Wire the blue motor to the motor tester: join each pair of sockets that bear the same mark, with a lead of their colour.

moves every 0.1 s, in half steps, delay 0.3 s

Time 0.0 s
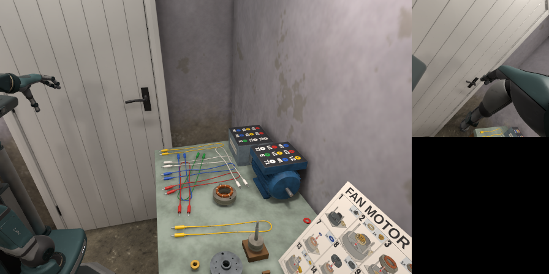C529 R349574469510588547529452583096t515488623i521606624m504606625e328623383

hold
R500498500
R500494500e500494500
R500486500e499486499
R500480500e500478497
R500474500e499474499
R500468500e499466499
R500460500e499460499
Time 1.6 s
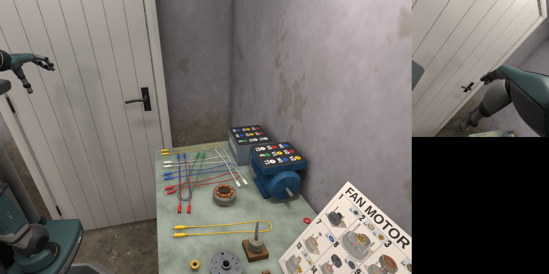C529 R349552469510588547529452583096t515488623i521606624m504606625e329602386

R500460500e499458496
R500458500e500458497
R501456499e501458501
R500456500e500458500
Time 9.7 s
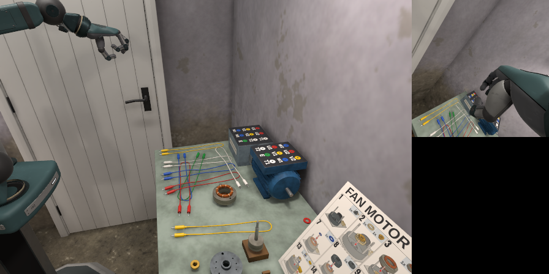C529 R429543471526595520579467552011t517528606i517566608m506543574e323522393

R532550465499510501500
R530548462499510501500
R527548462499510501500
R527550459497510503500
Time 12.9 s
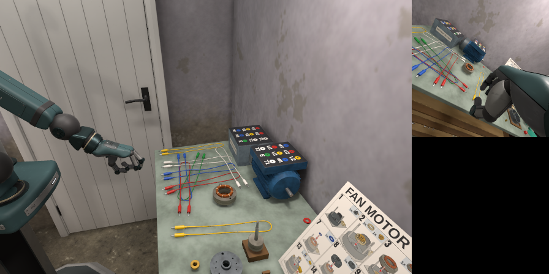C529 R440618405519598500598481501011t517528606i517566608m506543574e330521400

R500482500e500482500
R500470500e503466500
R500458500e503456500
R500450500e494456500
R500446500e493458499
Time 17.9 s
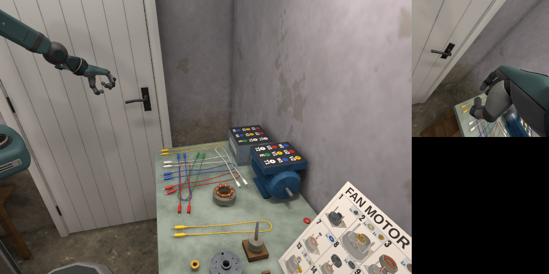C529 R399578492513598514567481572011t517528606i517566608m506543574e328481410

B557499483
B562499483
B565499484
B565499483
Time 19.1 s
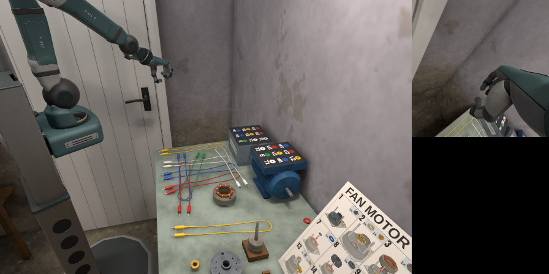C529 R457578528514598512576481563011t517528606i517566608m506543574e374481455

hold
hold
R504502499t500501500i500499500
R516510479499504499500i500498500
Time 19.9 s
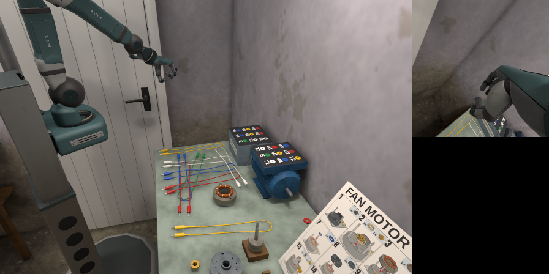C529 R460579526516598511577481561010t517529606i518565608m506543574e376481456

R538526448494510494500t500498502i500502502
R538526448494510494500
R538526448494510494500
R538524448494510494500
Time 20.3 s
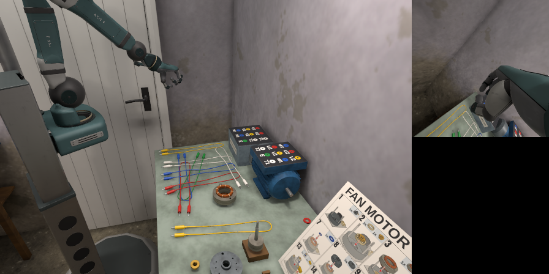C529 R469585514521598506581479555006t518532606i518562607m506543573e380481459

R538524448494510494500
R539524449494510494500
R539524449494510494500
R538524448494510494500
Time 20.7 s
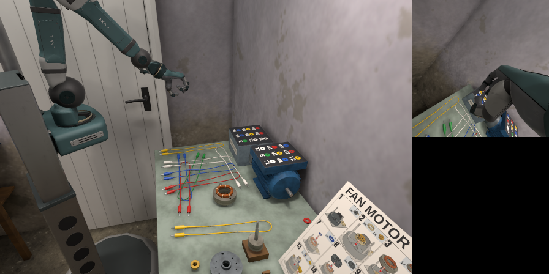C529 R476590505524597501583478551008t518531607i518564608m506543574e386481461

R538524448494508494500
R538524448493508496500
R538524448493508496500
R538524448493508496500
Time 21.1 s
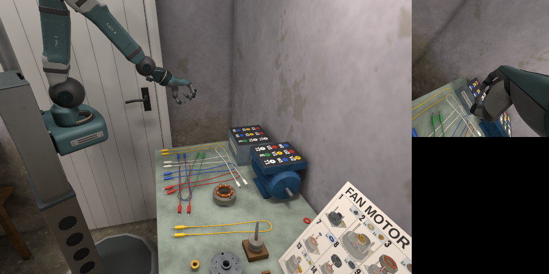C529 R485596493528596495586477545008t518531607i518564608m506543574e394483462

R537526449493508496500
R537526449493508496500
R537524449493508496500
R538524448493508496500
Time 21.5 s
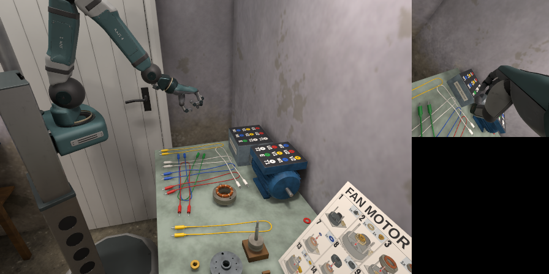C529 R493601482530595489588477541008t518531607i518564608m506543574e403485463

R538524448493508496500
R537526449493506496500
R538524450493506496500
R538524450492506497500
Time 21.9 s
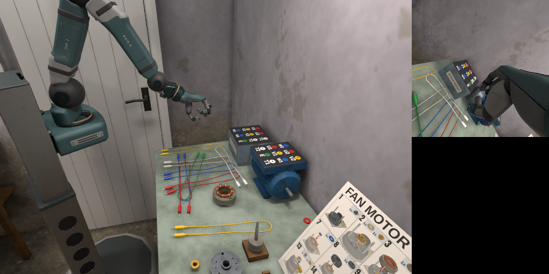C529 R501607471532593483590476538008t518531607i518564608m506543574e413489461

R537524449492506497500
R537524449492506497500
R537524449493506496500
R537526449492506497500
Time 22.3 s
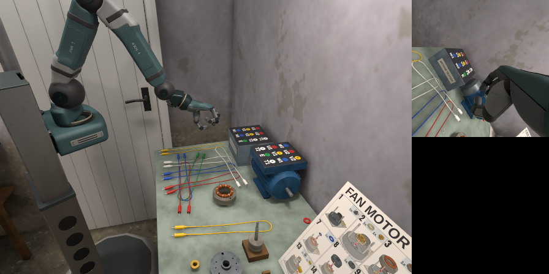C529 R509612461533591476590476535008t518531607i518564608m506543574e422493458

R537526449493504499500
R538524450493504499500
R537524452492504497500
R535526450492504497500
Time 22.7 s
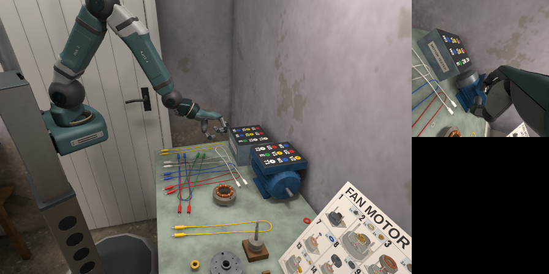C529 R516617451534590471591477533008t518531607i518564608m506543574e430499455

R535528450493504499500
R530536459494502497500
R523548469494502497500
R520554474496502499500
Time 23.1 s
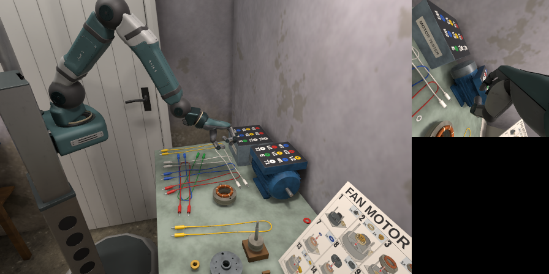C529 R525623440534587465592477532008t518531607i518564608m506543574e437506451

R517556477497502500500
R511558486
R506562494499500499500
R503566500
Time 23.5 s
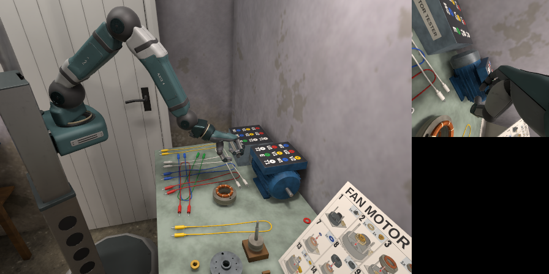C529 R529632434534586462592478531008t518531607i518564608m506543574e445515447

R504566501
R516562504500498500500
R525552506
R518530504
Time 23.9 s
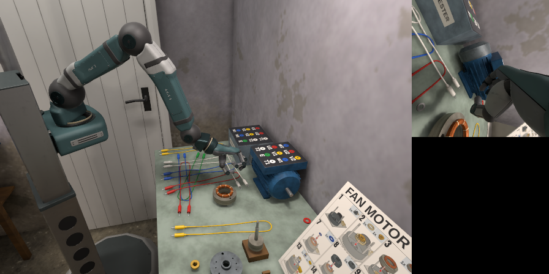C529 R530646433534586461592478531008t518531607i518564608m506543574e452527446

hold
R501498501
hold
hold
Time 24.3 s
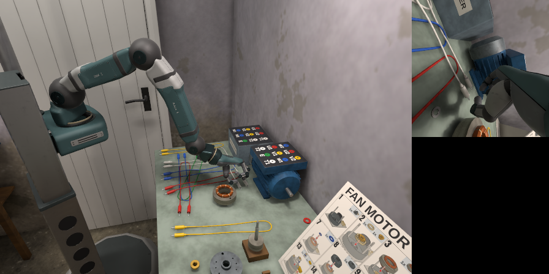C529 R534655433534586461592478532008t518531607i518564608m506543574e455534446

R497500503493496499500
R496500507487490496500
R494502511482486493500
R496504513476482490500
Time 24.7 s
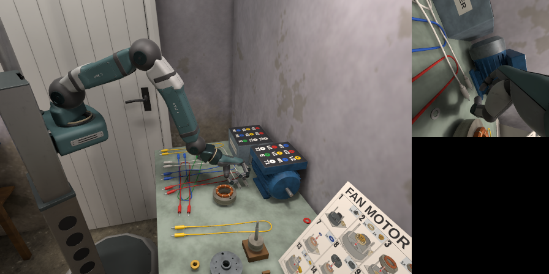C529 R534655434535585460591478534008t518531607i518564608m506543574e455534446

R494504514473482490500
R492506514470482490500
R493508513470482490500
R496512513473484490500
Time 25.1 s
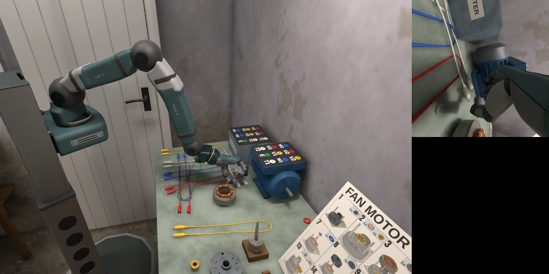C529 R534655436545575452585479548008t518531607i518564608m506543574e457536448

R497522508482490493500
R499528504
R500526503497498500500
R499520501
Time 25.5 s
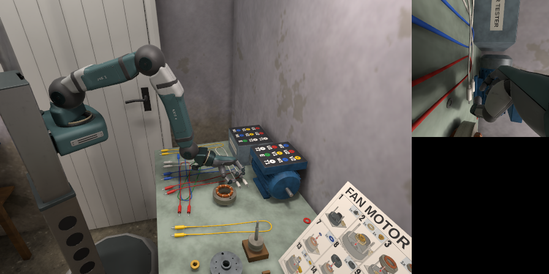C529 R533657438556562444578484560008t518531607i518564608m506543574e459541450

hold
hold
hold
hold
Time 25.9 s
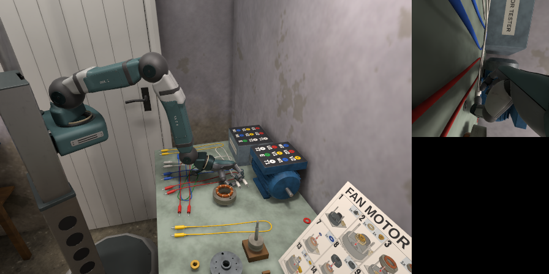C529 R533661438556561444578485561008t518531607i518564608m506543574e460545450

hold
hold
R500502500
R500504500
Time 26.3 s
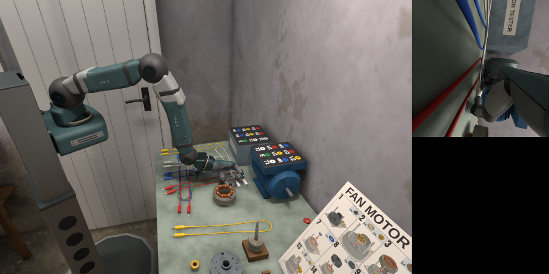C529 R533661438556561444578485561008t518531607i518564608m506543574e460545450

hold
R500504500
hold
Rt501499500
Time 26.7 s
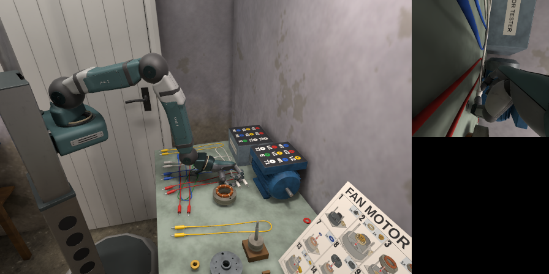C529 R533662438556561444578485561008t517531606i518564608m506543574e460545450

hold
Rt501498501
Rt501501501i500498500
Rt501502500i500497499
Rt501504499i500495498m500500497
Rt502505498i501495497
Ri501496498m500500497
Rm500500497
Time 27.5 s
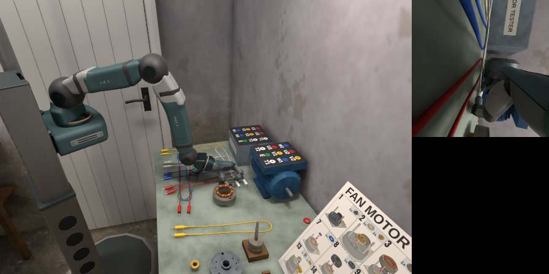C529 R533662438556561444578485561004t517533605i518560607m506543572e460546450

Rt501503500i500498500m500500497
R500500503506502506500m500500497
R500500506509504514500i500497500m500500497
R499502510514504523500i500498500m500500497
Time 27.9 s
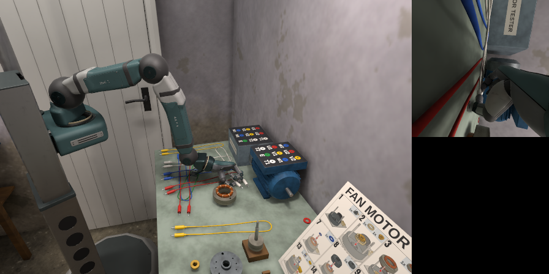C529 R533662438556562444578485561001t517535605i519559606m506544568e460546450

R497500511517508528500t501501500i500499500m500501498
R497500511520510531500m500501500
R497502508521512530500m500500502
R499502504518512524500
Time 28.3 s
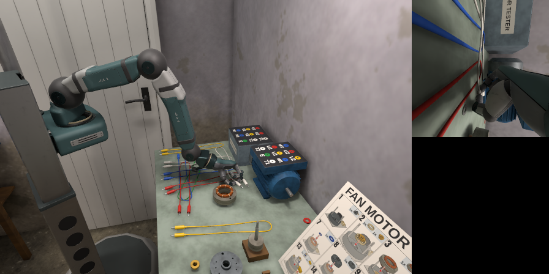C529 R532662440544574449582491557001t517535606i518559607m506544565e458540451

R501502501511510517500t501500500i500499500m500500503
R500502500506506508500i500500501m500500503
Rm500500503
hold
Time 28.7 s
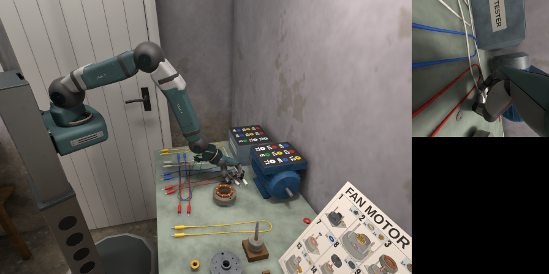C529 R531663442525586456587500549002t517535606i518559607m506544568e457536451

R501502499500500500500m500500502
hold
hold
Rt500502500i500499500m500500501
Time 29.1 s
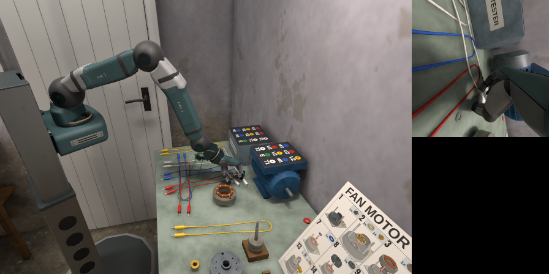C529 R531663442524587457588500548002t518534606i518559608m506544570e457536451

Rt501505498i501495498
R500504500t501510495i502491495m500500498
Rt501512494i502489494m500500497
Rt501513494m500500497
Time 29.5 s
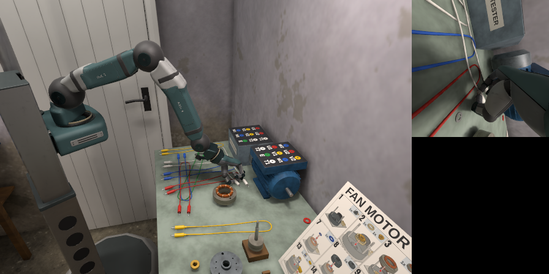C529 R531663442524587457588500548001t518535606i519558607m506544572e457536451

Rm500500497
Rm500500497
Rm500500497
hold
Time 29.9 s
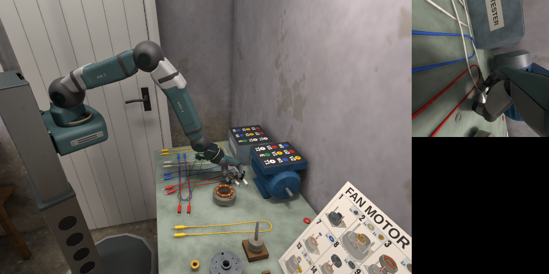C529 R531663442524587457588500548000t518536606i518558607m507544568e457536451

Rm500500497
hold
hold
R501486499t502515491i503486492m500501499
R501464499500500500500t502516490i503485491
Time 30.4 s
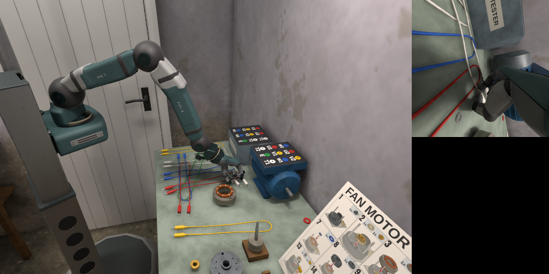C529 R531663442524587457588500548000t518536606i518558607m507544563e457536451

R501436499t502515491i503486491
R500418497t501511494i502489494m500501499
R500410497t501507496i501492496
R499410499
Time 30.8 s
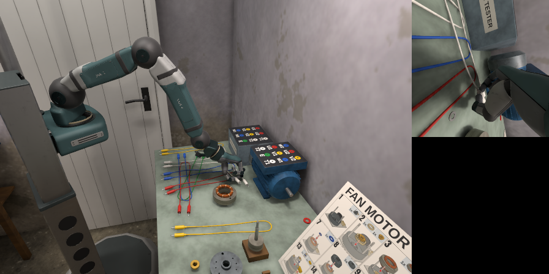C529 R531654442524587457588500548001t518536606i519559608m507545563e454530451

R500410500
R501410499m500500501
R501410499503504500500
R503416500507508499500
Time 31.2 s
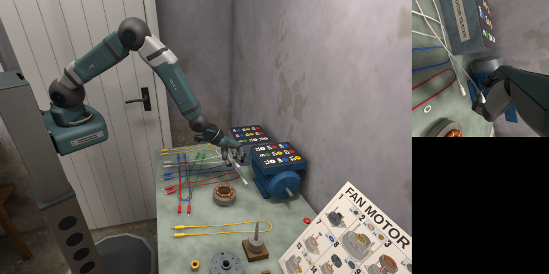C529 R531637442524587457588500548001t518536606i519558608m507545562e446516452

R507444504516514496500
R510476507521522493500
R514492508525524491500
R513494510528524491500
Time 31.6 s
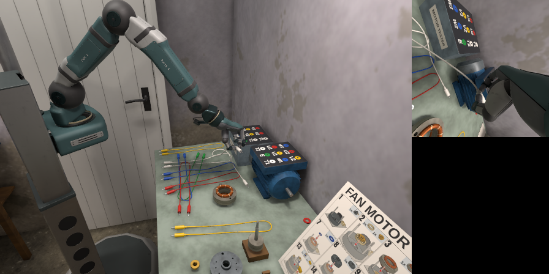C529 R532620443523590462591494541001t518536606i519558608m507545563e438506452

R513492513528524491500
R516492516527522490500
R518492516527522490500
R520492517528522491500
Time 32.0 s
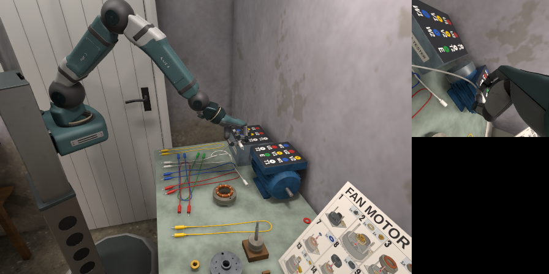C529 R534618445523594475596483524001t518536606i519558608m507545563e438506452

R520490520528522491500
R521490521530520490500
R523492523530520490500
R524494524531520491500
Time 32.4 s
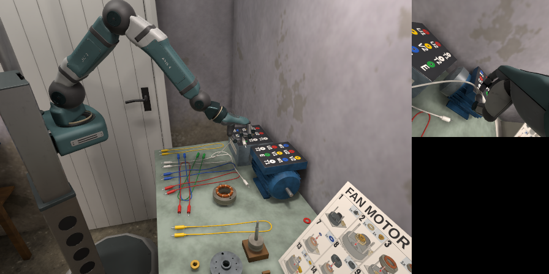C529 R538617449526596491596474503001t518536606i519558608m506545563e439507453

R526494525531518491500
R527492527531518491500
R527494527531518491500
R528496528533516493500
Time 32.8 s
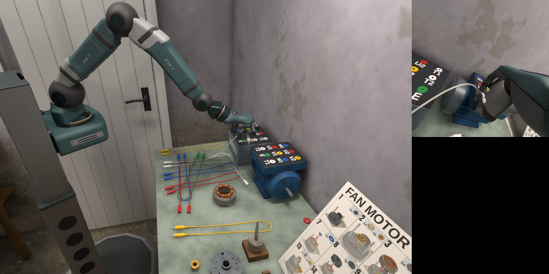C529 R544615455533594508594469483001t518536606i519558608m506545563e441509454

R528502531533516493500
R531504531534516491500
R533508532534514491500t500508496i501492495
R534508534533514493500i501493496
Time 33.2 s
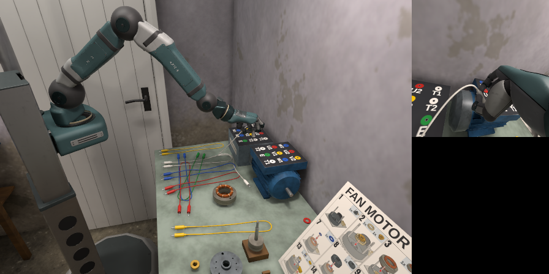C529 R550614462540588526588470464001t518536606i519558608m506545563e444513456

R533508535534514494500t501509495i502491495
R533508535534514494500t501508496i502492495
R534510534534512494500i501492496
R535512535535512493500
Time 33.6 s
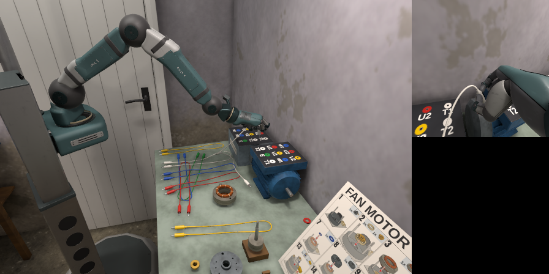C529 R559616470549576543581479446001t518536606i519558608m506545563e448519459

R537516537535512493500t501509496i502491495
R537516537534510494500t501511494i502489493
R528514531527508496500t501509496i502491495
R520512523520506497500t501507497i502492496
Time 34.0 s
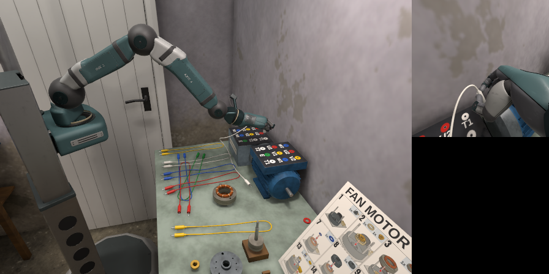C529 R566618478555563555576489436001t518536606i518558608m506545563e453527462

R510506510511504497500
Rt501507496
R500498500500500500500
hold
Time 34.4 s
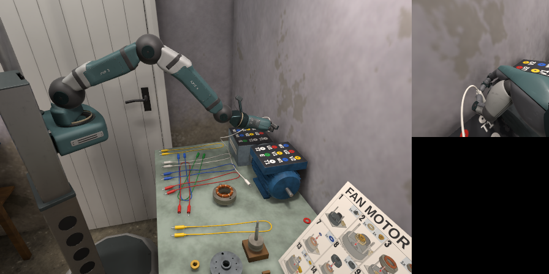C529 R571620483559552561573498432001t518536606i519558608m506545563e456533464

hold
R497506506500500503500
R496512513500498506500
R493520518501498507500
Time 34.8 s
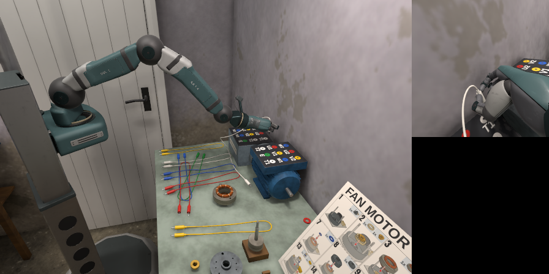C529 R571620483559552561573498432001t518536606i519558608m506545563e456533464

R493524518503498508500
R494524514
R496520507
R499520501
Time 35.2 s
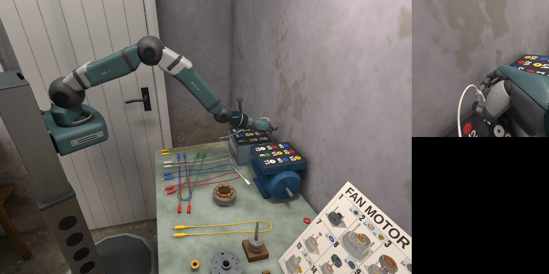C529 R569623486556554563574502432001t518536606i519558608m506545563e456534465

R500518500
R500514500
R500510500
hold
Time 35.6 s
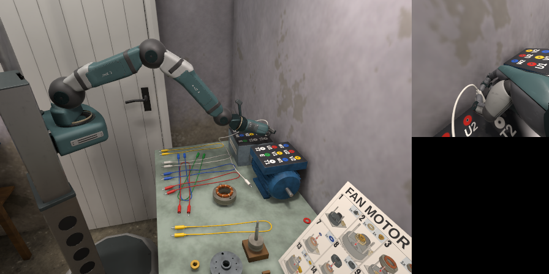C529 R569628487555554563574503433001t518536606i519558608m506545563e457537466

Rt501509496i501491494
Rt501511495i501489493
Rt501513494i501488493
Rt502514492i503487491
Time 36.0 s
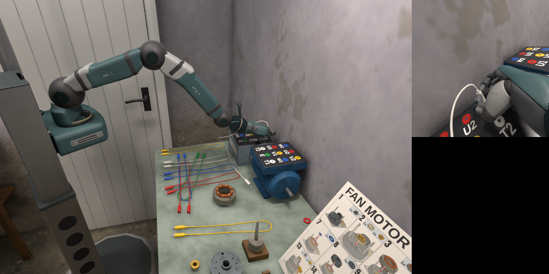C529 R569629487556554563574503433001t518535606i519558608m506545563e457538466

Rt502518489i504483489
R497504497t503521486i505481486
R496506496t503522486i505480486
R496512496500500503500
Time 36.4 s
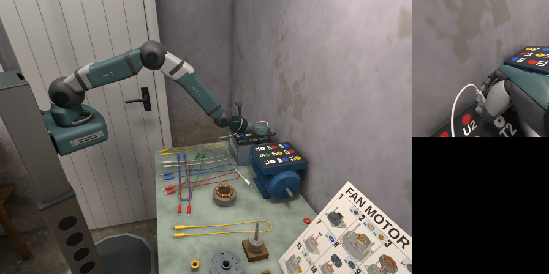C529 R569629487556554563574502433001t518535606i518558608m506545563e457538466

R496516499
R497520500
R497522500
R497524500
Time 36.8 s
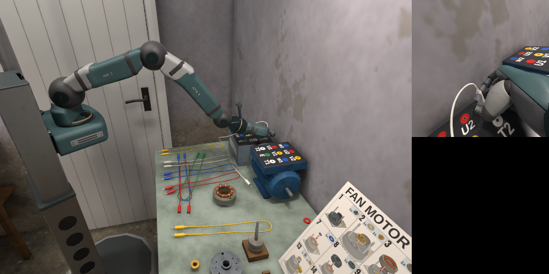C529 R569630487555555563574503432001t520536607i518558608m507545563e458538466

R499522501
hold
hold
hold
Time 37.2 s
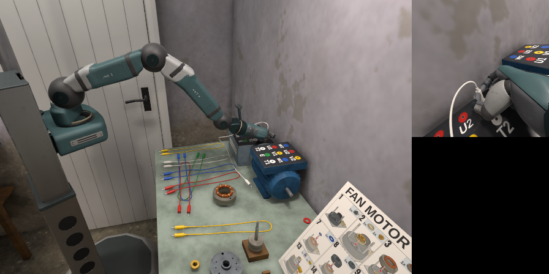C529 R569631486556555563574502432000t523537606i518558608m506545563e458540466

Rt497521486i505480485
hold
R497518503
R497520503
hold
R500520503
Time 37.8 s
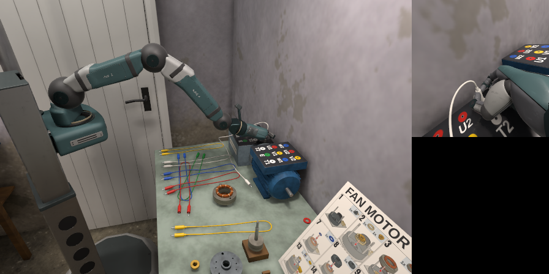C529 R569631486556555563574502432000t523537606i518558608m507545563e458540466

R500520503t497520487i505479485
hold
hold
R499522501
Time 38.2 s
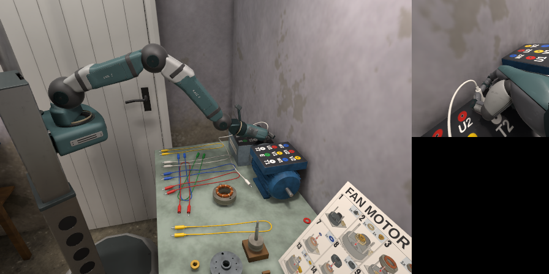C529 R569632486556555563574502432000t522537606i518558608m507545563e458541466

R499524501
Rt499521486i505480486
R499526504
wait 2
R499518501
hold
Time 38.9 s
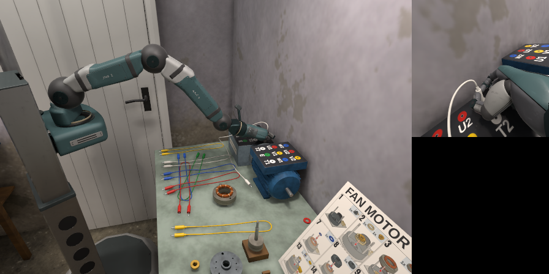C529 R569633487556555563574502433000t523537605i518558607m507545563e458541466

R503502500500500500500
hold
hold
hold
